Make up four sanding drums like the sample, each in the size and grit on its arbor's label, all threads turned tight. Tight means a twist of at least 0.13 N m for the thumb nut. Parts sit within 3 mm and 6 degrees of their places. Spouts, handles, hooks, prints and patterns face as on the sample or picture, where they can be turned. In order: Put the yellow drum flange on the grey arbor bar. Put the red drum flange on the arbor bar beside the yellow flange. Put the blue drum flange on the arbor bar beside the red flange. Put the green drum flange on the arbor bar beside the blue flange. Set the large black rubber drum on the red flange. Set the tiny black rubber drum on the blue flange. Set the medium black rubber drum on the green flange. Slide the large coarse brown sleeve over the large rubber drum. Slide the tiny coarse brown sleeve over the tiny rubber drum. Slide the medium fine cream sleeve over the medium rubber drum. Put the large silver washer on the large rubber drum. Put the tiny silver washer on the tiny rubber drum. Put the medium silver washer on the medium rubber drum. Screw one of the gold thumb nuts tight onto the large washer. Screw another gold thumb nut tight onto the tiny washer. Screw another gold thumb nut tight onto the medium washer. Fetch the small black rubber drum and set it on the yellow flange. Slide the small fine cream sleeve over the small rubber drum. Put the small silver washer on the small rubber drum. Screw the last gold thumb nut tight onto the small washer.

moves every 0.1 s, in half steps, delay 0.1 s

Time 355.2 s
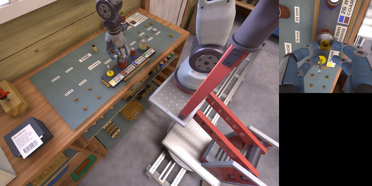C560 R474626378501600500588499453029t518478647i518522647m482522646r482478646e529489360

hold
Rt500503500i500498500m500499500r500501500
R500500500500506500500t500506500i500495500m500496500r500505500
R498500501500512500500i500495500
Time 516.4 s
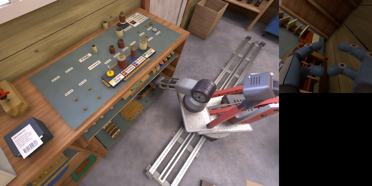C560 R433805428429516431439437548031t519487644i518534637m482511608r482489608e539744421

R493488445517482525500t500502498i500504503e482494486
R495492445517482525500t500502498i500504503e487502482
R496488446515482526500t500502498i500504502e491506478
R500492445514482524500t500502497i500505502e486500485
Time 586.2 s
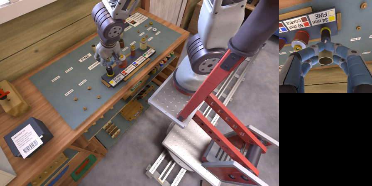C560 R464617362478594527421499438000t518492643i518505642m482522647r482477647e540486347

R500506497t500495502i500507503r500507498
Rt500502499i500497499m500486495r500514496
Rt500509496i500488495m500478492r500522492
Rt500510496i500486494m500477492r500523492
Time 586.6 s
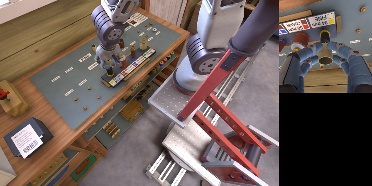C560 R464618361479594527422500438006t518488644i518510644m482522647r482477647e538487347

Ri500491496m500478492
Rt500501500i500499499m500483494r500517494
Rt500493502i500509503m500494498r500507498
Rt500493502
Rt500496502i500505502m500491498r500509498
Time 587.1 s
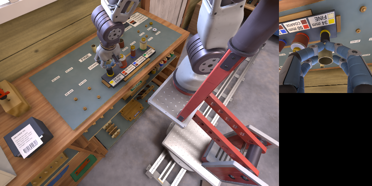C560 R464618361479594527422500438003t518489644i518508643m482523647r482477647e538487347

Rt500505499i500493498m500483495r500517495
Rt500510496i500486494m500477492r500523492
hold
Ri500493497
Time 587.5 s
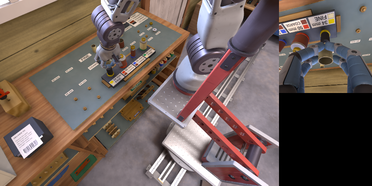C560 R464618361479594527422500438000t518492643i518505642m482522647r482478647e538487347

Rt500498501i500503501m500487496r500513496
Rt500494502i500509503m500493498r500506498
Rt500494502
Rt501500500i500501500m500487496r500513496
Rt500507497i500490496m500479493r500521493
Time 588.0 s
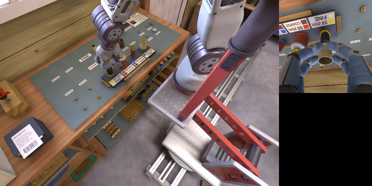C560 R464618361479594527422500438009t518487645i518512644m482522647r482476647e538487347

Rt500509497i500487495m500477492r500523492
R499504501500500497500t500506497m500478492
R496506504t500502499i500497498m500481493r500519493
R496510504t500495502i500507503m500492498r500509498
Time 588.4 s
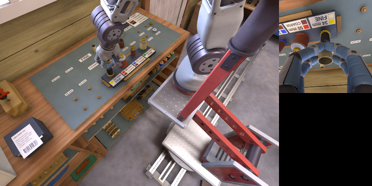C560 R464619362480594527422501438000t518492643i518505642m482521647r482477647e538487347

R499510501t500494502i500509503m500494498r500507498
R500512500t500495502
R500510500t500501499i500498499m500487496r500513496
R500510500t500508497i500488496m500479493r500521493
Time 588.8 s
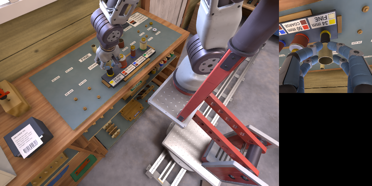C560 R464621362480594527422501438009t518487645i518512644m482523647r482477647e535488347

R500512500t500509496i500486494m500477491r500523491
R500512500i500490496m500478492r500522492
R500512500t500502499i500497498m500481493r500519493
R500510500t500495502i500507503m500491498r500508498
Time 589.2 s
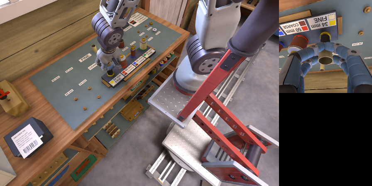C560 R464623362480594527422501438000t518492643i518505642m482522647r482478647e533488347

R500510500t500493503i500509504m500494499r500506499
R501508499t500495503i500508503
Rt500502500i500498499m500487496r500513496
Rt500509496i500488494m500479492r500521492
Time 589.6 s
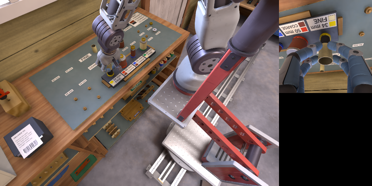C560 R464625362480594527422501438010t518486646i518512645m482522647r482476647e531489347

Rt500510495i500486493m500477491r500523491
Rt500506497i500491496m500478492r500522492
Rt500501499i500498499m500482494r500518494
R500508500t500494502i500508503m500493498r500507498
R501520501t500493503i500509504m500494499r500506499
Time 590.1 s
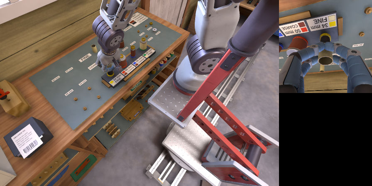C560 R464625362480594527422501438000t518492643i518505642m482522647r482478646e531489347

R501530501t500495502i500507503
R500536500t500503499i500496499m500485496r500515496
R499536499t500510496i500487494m500478492r500522492
R500532500i500487494m500477492r500522492
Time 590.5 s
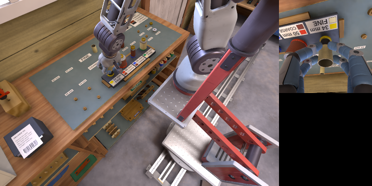C560 R464630362480594527422501438009t518487645i518512645m482522647r482477646e527490347

R501526499m500478492
R501520499t500501500i500499500m500483495r500517495
R501514499t500493503i500508504m500494499r500506499
Rt500494502i500508503
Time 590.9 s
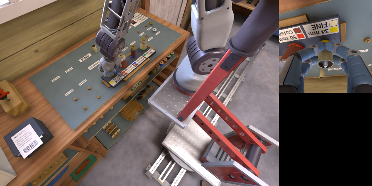C560 R464634362480594527421501438000t518492643i518505642m482522646r482477646e522493346

hold
Rt500503498i500496498m500486495r500515496
Rt500509496i500487494m500478492r500522492
Rt500509496i500487494r500523492
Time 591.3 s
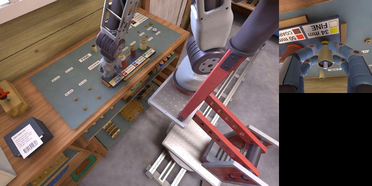C560 R464635362480594527421501438005t518489644i518510644m482522647r482477647e521493346

Rm500478492
Rt500499501i500502501m500486496r500514496
Rt500494503i500509504m500494499r500506499
hold
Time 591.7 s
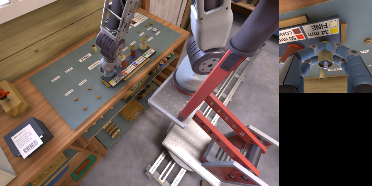C560 R464635362480594527421501438000t518492643i518506642m482522647r482477646e521493346

Rt500498501i500503501m500490497r500511497
Rt500506497i500492496m500482493r500519494
Rt500509496i500486494m500478492r500523492
Ri500489495m500478492
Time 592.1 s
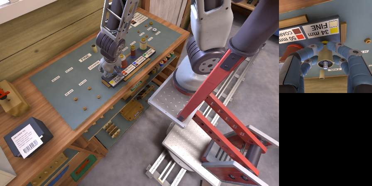C560 R464635362480594527421501438000t518491644i518507643m482522647r482477647e521493346

hold
Rt500498501i500503501m500487496r500513496
Rt500494503i500509504m500494499r500506499
Rt500494502i500508503
Rt500499500i500501501m500488497r500512497
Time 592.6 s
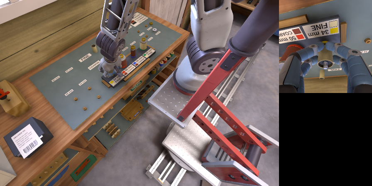C560 R464635362480594527421501438005t518489645i518509644m482522647r482477647e521493346

Rt500511495i500485493m500475490r500526490
Rt500520489i500473484m500463481r500537481
Rt500517491i500477486m500463481r500537481
Rt500510494i500485491m500467484r500533485
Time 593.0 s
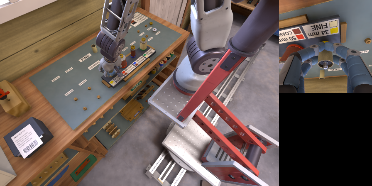C560 R464635362480594527421501438000t518494642i518504641m482521646r482478646e521493346

Rt500503498i500494497m500476491r500524491
Rt500496501i500504501m500486496r500514496
Rt500491503i500511504m500494499r500506499
Ri500511504
Rt500499500i500502501m500488496r500512496
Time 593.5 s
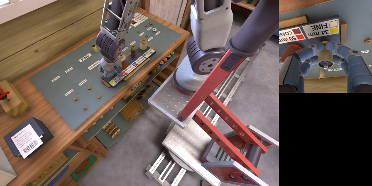C560 R464635362480594527421501438007t518487644i518510643m482522647r482477647e521493346

Rt500512495i500485493m500474490r500526490
Rt500521490i500472484m500463481r500537482
Ri500476486r500537482
Rt500510495i500486492m500467484r500533485
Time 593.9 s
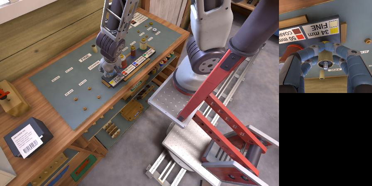C560 R464635362480594527421501438000t518494642i518504641m482521646r482478646e521493346

Rt500503499i500495498m500477491r500524491
Rt500496501i500504502m500486496r500514496
Rt500490503i500512505m500494499r500506499
Ri500511504
Rt500498500i500502500m500488496r500512496
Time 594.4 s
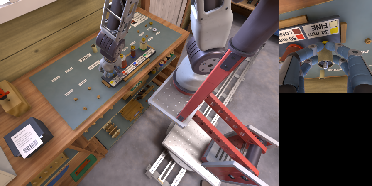C560 R464635362480594527421501438007t518487644i518510644m482522647r482477647e521493346

Rt500512495i500484492m500474490r500526490
Rt500521490i500472484m500463481r500537481
hold
Rt500510495i500486493m500467484r500533485
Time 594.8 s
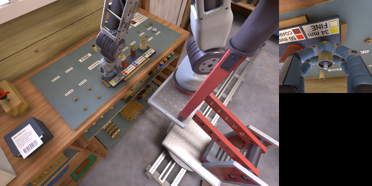C560 R464635362480594527421501438000t518493642i518503640m482521647r482478646e521493346

Rt500503499i500496499m500477491r500524491
Rt500496502i500505503m500486496r500514496
Rt500491504i500512505m500494499r500506499
hold
Rt500503498i500496498m500481493r500519493
Rt500516492i500479488m500468485r500532486
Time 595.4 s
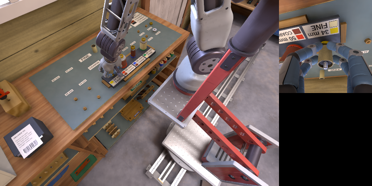C560 R464635362480594527422501438011t518486645i518513645m482522647r482477647e521493346

Rt500520489i500473484m500463481r500537481
Rt500513493i500481489
Rt500506497i500491496m500472488r500528488
Rt500499501i500500501m500481494r500519494
Rt500492503i500510505m500492498r500508498
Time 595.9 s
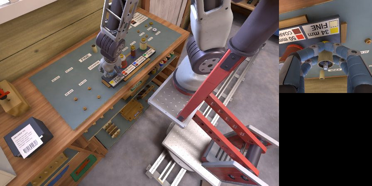C560 R464635362480594527421501438000t518493642i518504640m482521647r482478646e521493346

Rt500491504i500512505m500494499r500506499
Rt500497501i500505501m500488496r500512496
Rt500510495i500487493m500475489r500526490
Rt500521489i500472484m500463481r500537481
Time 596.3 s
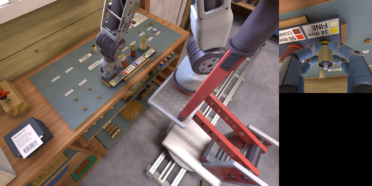C560 R464635362480594527422501438010t518486645i518512644m482522647r482477647e521493346

Rt500517491
Rt500509496i500486493m500467485r500533485
Rt500503499i500496498m500477491r500523491
Rt500496502i500505503m500486496r500514496
Rt500491503i500513505m500494499r500506499
hold
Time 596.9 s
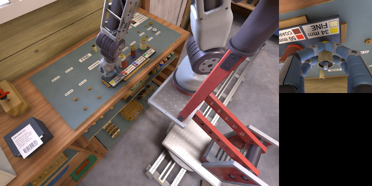C560 R464635362480594527422501438000t518492642i518505641m482521647r482478646e521493346

Rt500503498i500496498m500481493r500519493
Rt500516493i500478489m500469486r500532486
Rt500520490i500472484m500463481r500537481
Rt500514494i500481489
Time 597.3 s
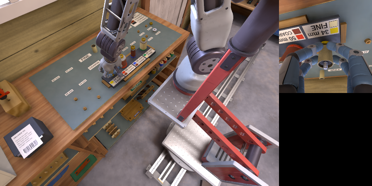C560 R464635362480594527422501438000t518492642i518506641m482521647r482478647e521493346

Rt500506497i500491495m500472488r500528488
R501504499t500499500i500500501m500481493r500519493
R501508499t500492503i500510504m500492498r500508498
R500510500t500491504i500512505m500494499r500506499
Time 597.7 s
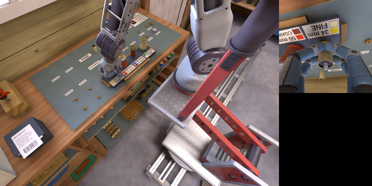C560 R464636362480594527422501438000t518492642i518505641m482521647r482478646e521493346

R500512500t500497502i500505502m500488497r500512497
Rt500510495i500487493m500475490r500525490
Rt500521489i500472484m500463481r500537482
Ri500476486
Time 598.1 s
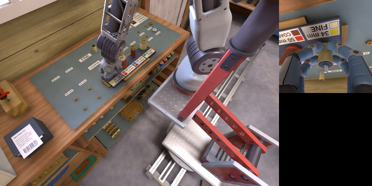C560 R464637362480594527422501438000t518492642i518506641m482521647r482478646e519494346

Rt500509496i500486493m500468485r500533485
Rt500502499i500496498m500477491r500523491
Rt500496502i500505503m500487496r500514496
Rt500491503i500513505m500495499r500506499
Rr500506499
Rt500501499i500499499m500484495r500516495
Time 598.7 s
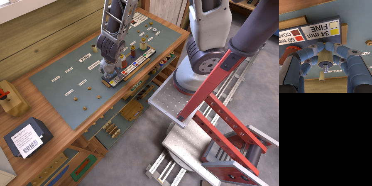C560 R464637362480594527422501438003t518489643i518508643m482522647r482478647e519494346

Rt500514494i500480490m500471488r500529488
Rt500520490i500471484m500463481r500537481
Ri500479488
Rt500509495i500488493m500468485r500532485
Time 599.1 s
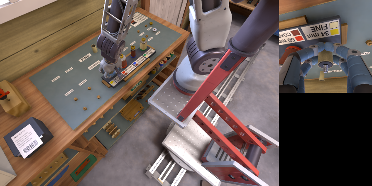C560 R464637362480594527422501438000t518493642i518504640m482521646r482478646e519494346

R501502499t500502500i500497499m500478492r500522492
Rt500495502i500506503m500488496r500512496
Rt500491504i500513505m500495499r500505499
Rr500506499
Rt500505498i500495497m500480493r500520493
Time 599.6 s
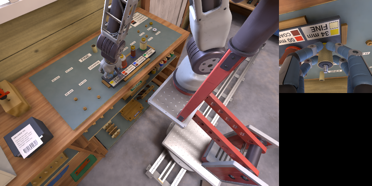C560 R464637362480594527422501438009t518487645i518511644m482522647r482477647e519494346

Rt500517491i500477488m500468485r500533485
Rt500520489i500472484m500463481r500537481
Rt500513493i500481490m500464482r500536482
Rt500506497i500491496m500472488r500528488
Rt500499501i500501501m500482494r500518494
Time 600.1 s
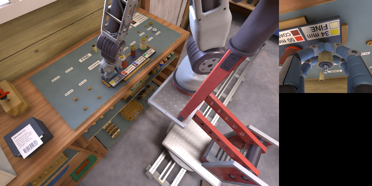C560 R464637362480594527422501438000t518493642i518504640m482521646r482479646e519494346

Rt500492503i500510504m500492498r500508498
Rt500491503i500512505m500494499r500506499
Rt500495502i500507503m500491498r500509498
Rt500508497i500489495m500477492r500523492
Rt500519491i500474485m500465483r500535483
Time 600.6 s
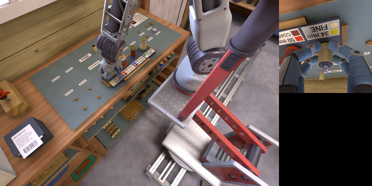C560 R464637362480594527422501438013t518485645i518514645m482522647r482477647e519494346

Rt500519490i500474485m500463481r500537481
Rt500510494i500486492m500467484r500533484
Rt500503499i500496499m500477491r500523491
Rt500496502i500505503m500487496r500514496
R500500500t500491504i500513506m500495499r500506499
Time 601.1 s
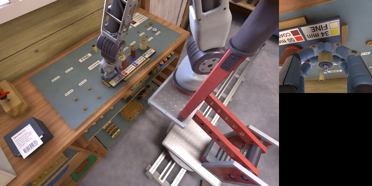C560 R464637362480594527422501438000t518492642i518504641m482521647r482478646e519494346

Ri500512505
Ri500508502
Rt500499500i500502500m500493498
R500500500
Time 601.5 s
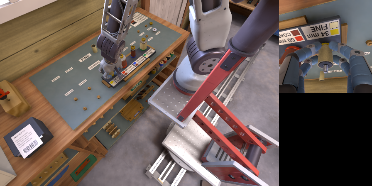C560 R464637362480594527422501438015t518484645i518515645m482522647r482477647e519494346

Rt500501500i500499500
hold
Rt500501500i500499500
Ri500499500r500507498
Rt500498501i500502501m500496499r500504499
Rt500491501i500509501m500502499r500498499
Rt500486501i500515501m500507499r500494499
Rt500488501m500507500r500493500
Rt500493500m500506500
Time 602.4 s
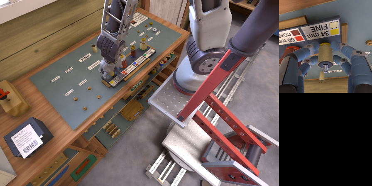C560 R464637362480594527422501438028t518477646i518521646m482524646r482475646e519494346

Rm500503500r500497500
Rm500501500
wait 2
R500484500m500499500r500501500
R500466500t500504499i500494499m500493499r500507499
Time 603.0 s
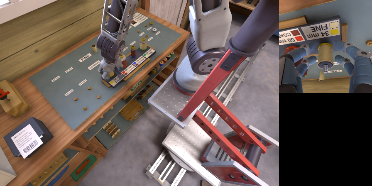C560 R464637362480594527422501438043t518470646i518529646m482530646r482470646e519494346

R501442501t500501500i500499500m500499500r500501500
R505426509501500501500t500503499i500496499m500496499r500504499
R518420529502498509500t500499501i500502501m500502501r500498501
R531428555505496514500
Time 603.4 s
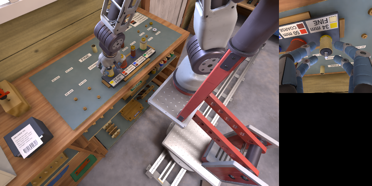C560 R464626363479594527422501438038t518472646i518527646m482527646r482473646e530489347

R544450579510496508500
R549476590511498498500m500501500
R550496597509500486500
R550506597508502479500
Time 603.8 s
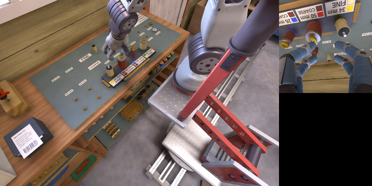C560 R472615378474591531423500436041t518472647i518528647m482528647r482472647e548485350

R549512599503504476500
R550514597500504476500
R552516599497504476500
R549516599494504478500
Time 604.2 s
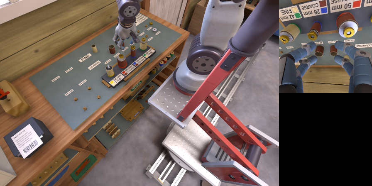C560 R484617398489594533423513437041t518472647i518528647m482528647r482472647e546485356

R550516600491504481500
R552516599490502482500
R552516599489502485500
R552516599486502488500
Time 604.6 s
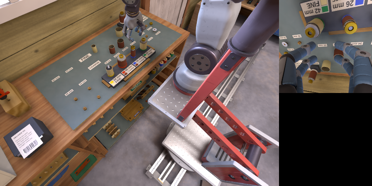C560 R495621419503596526424519437041t518472647i518528647m482528647r482472647e541488366

R552514599485500492500
R552514599485498495500
R553514598487496498500
R553516598489494499500
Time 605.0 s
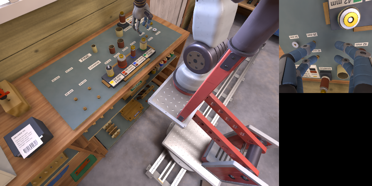C560 R506624439509599515425516436041t518472647i518528647m482528647r482472647e539492380

R553518598490492504500
R552522596490490507500
R549524588490490507500
R544528576491490508500
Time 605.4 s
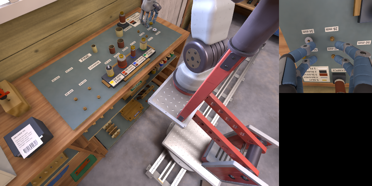C560 R517628460505600506429508430041t518472647i518528647m482528647r482472647e542498396

R532530557493490507500
R521528538496492504500
R509522519497496503500
R504514507497498500500
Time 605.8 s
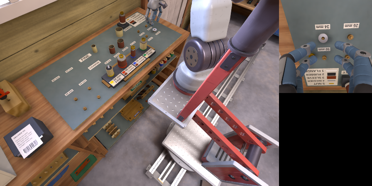C560 R524634472500600500433500425041t518472647i518528647m482528647r482472647e545504409

hold
hold
hold
R500500500
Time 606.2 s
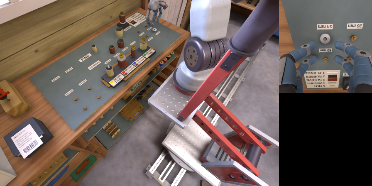C560 R525636473500600499434499425041t518472647i518528647m482528647r482472647e545506411

R500502500t500502500i500498500m500498500r500502500
R500512500t500504499i500495499m500495499r500506499
R500526500t500502500i500499500m500498500r500502500
R500536500
R500540500t500499500i500501500
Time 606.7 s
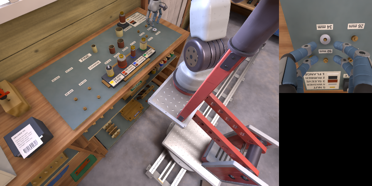C560 R525638473500600499434499425035t518474646i518525646m482525646r482475647e544507412

R500536500r500499500
R500532500
R500520500
R500512500
